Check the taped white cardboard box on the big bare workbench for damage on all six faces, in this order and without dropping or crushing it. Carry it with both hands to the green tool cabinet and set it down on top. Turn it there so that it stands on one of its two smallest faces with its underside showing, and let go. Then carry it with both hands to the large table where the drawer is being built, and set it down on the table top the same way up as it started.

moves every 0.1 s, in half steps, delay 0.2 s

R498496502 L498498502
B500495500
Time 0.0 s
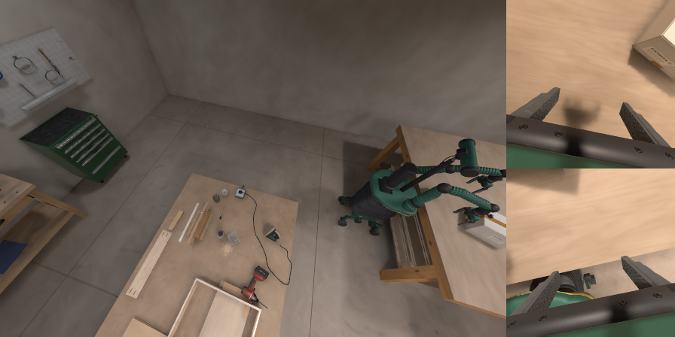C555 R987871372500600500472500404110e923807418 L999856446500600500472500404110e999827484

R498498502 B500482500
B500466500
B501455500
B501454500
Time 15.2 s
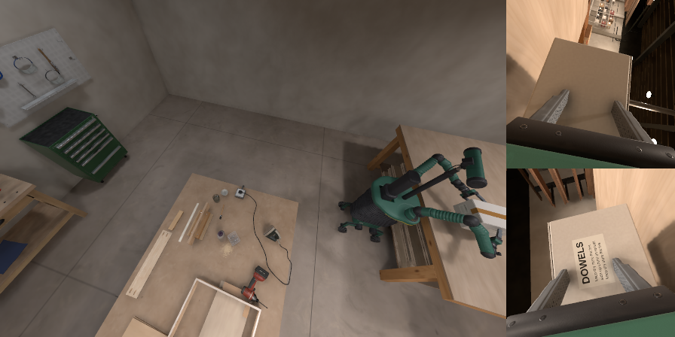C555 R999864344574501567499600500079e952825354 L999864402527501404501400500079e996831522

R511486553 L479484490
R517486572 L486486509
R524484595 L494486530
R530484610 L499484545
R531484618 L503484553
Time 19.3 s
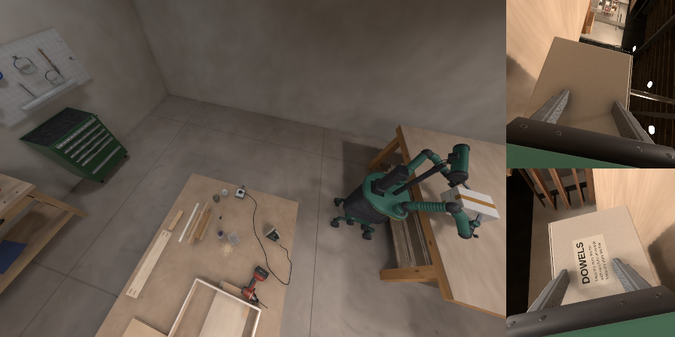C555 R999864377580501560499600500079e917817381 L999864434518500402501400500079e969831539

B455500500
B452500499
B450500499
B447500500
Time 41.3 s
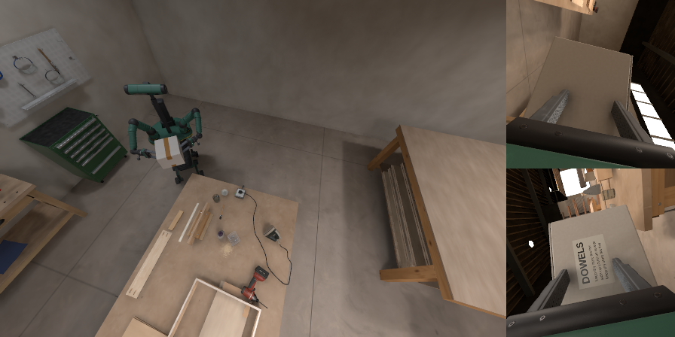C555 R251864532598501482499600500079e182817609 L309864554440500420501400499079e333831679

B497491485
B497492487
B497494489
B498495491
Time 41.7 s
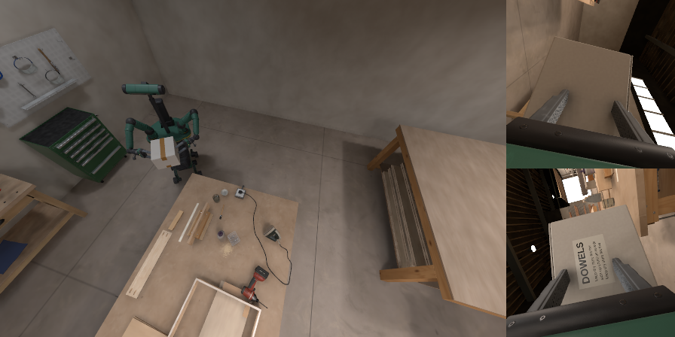C555 R240864531597501477499600501079e175817611 L298864551437500423501400499079e329831674

B498496493
B499497495
hold
B500499499
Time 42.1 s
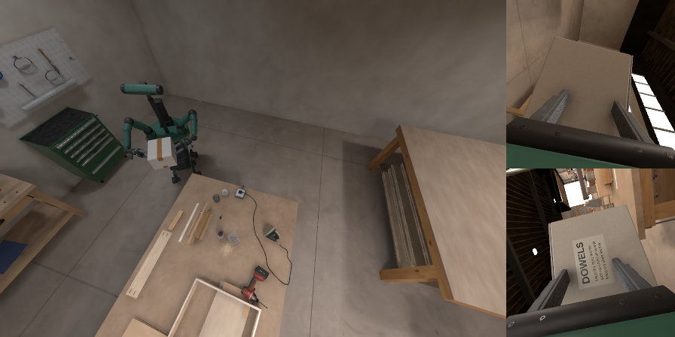C555 R234864531597501475500600501079e171817612 L293864549435500424501400499079e327831672

B499498496
B498496493
B498495491
B498494489
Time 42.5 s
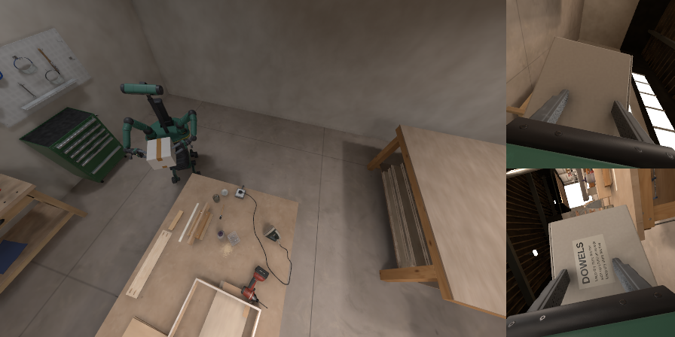C555 R232864531597501474499600501079e169817613 L291864548434500425501400499079e326831671

B497492487
B497491486
B497491485
B496491484
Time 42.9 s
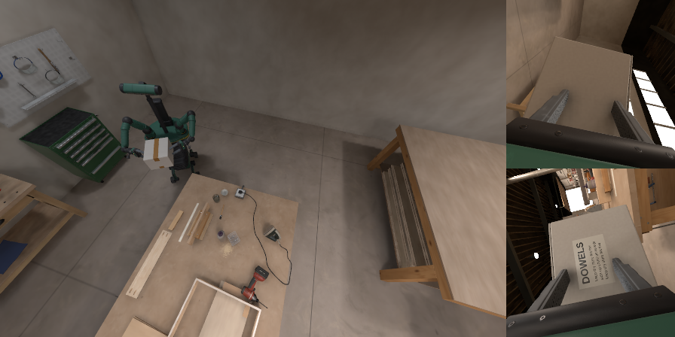C555 R223864531596501470499600501079e163817615 L283864546431500427501400499079e322831667

B496491484
B497492484
B497492485
B497492487
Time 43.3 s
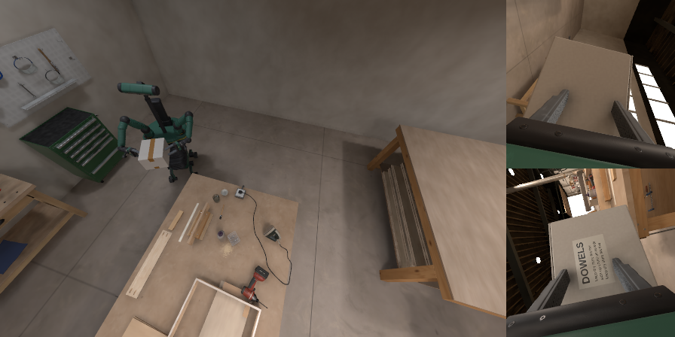C555 R211864531594501466500600501079e156817618 L272864543428500431501400499079e317831662

B497493489
B498495491
B499497494
hold
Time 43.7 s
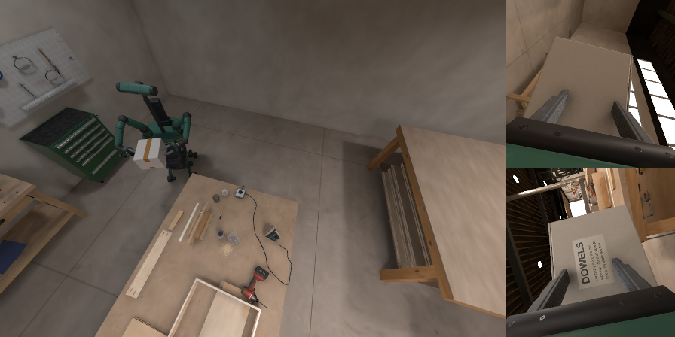C555 R202864532593501462500600501079e151817621 L263864542425500434501400499079e313831659

hold
hold
hold
hold
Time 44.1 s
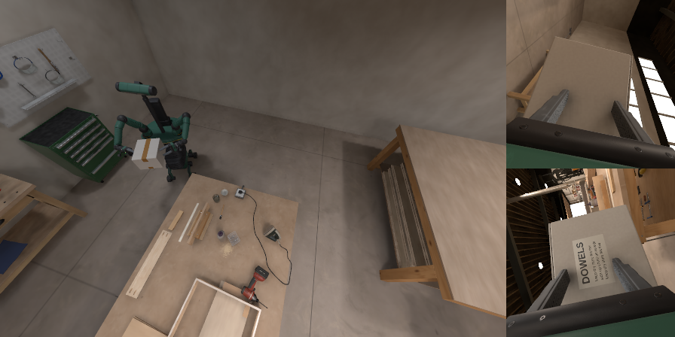C555 R200864532592501462500600501079e150817621 L261864541425500434501400499079e313831658

hold
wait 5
B501499498
B502498495
B503496492
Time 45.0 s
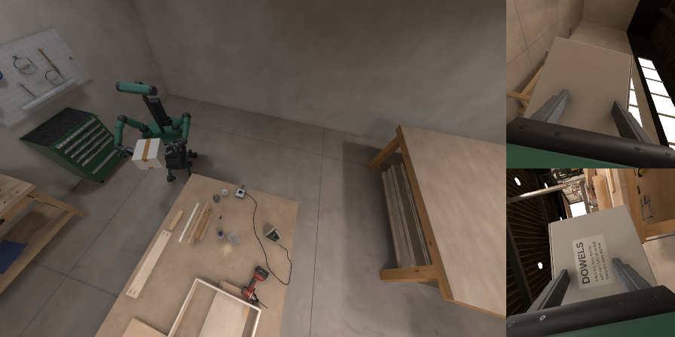C555 R201864532592501462500600501079e150817621 L262864541425500434501400499079e313831658

B504495490
B504494488
B505494486
B506493485
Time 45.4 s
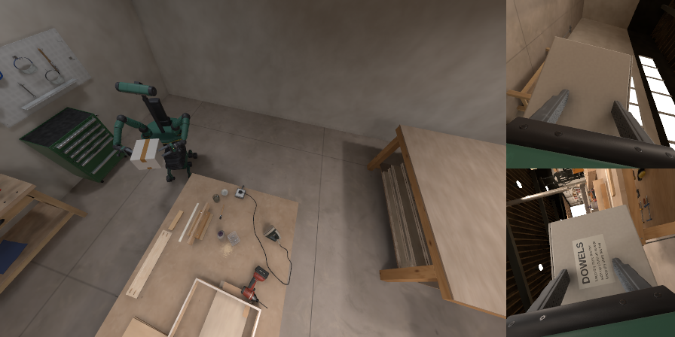C555 R195864530591501459499600501079e146817621 L256864538423500436501400499079e310831653

B506492485
B506492484
B506493484
B506493485
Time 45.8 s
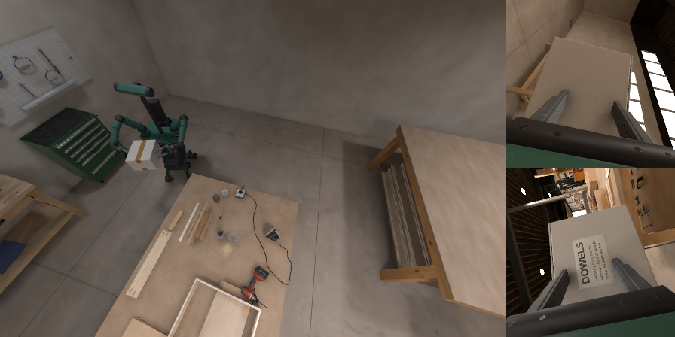C555 R186864528589501455500600501079e141817621 L247864533420500440501400499079e306831645

B506493485
B505493487
B504494489
B503496491
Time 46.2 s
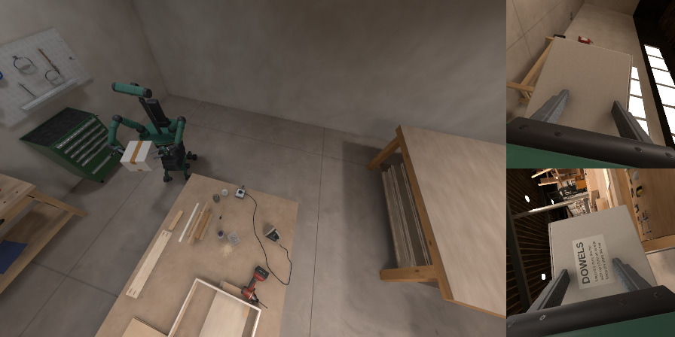C555 R175864526587501451500600501079e135817621 L237864528417500444501400499079e301831638

B503497493
B502498496
B501499498
B500499498
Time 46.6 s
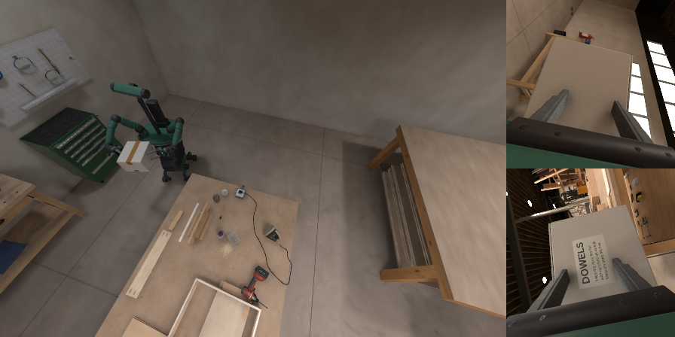C555 R170864526586501449500600501079e133817621 L231864526416500446500400499079e299831634

B501498496
B503497494
B504496491
B504495489
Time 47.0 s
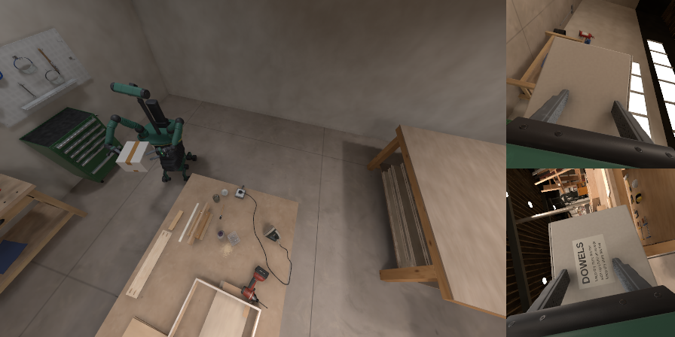C555 R168864526585501448500600501079e132817621 L230864526415500447501400499079e298831632

B505494487
B505493485
B506492484
B506492484
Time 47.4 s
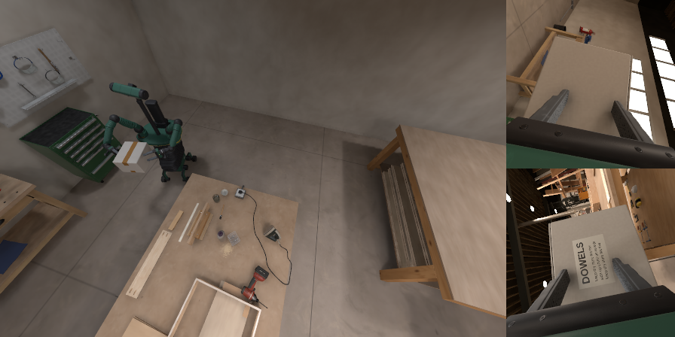C555 R160864525583501445500600501079e127817622 L222864522413500450501400499079e294831626

B506492484
B506493485
B506493485
B505493486
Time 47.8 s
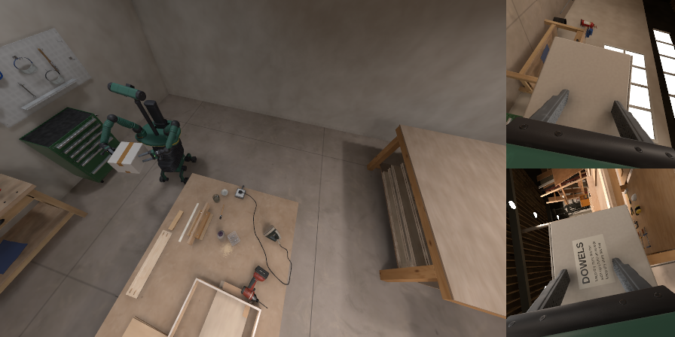C555 R149864524580501441500600501079e121817623 L211864519411500454500400499079e288831619

B504494488
B504496490
B503497493
B502497495
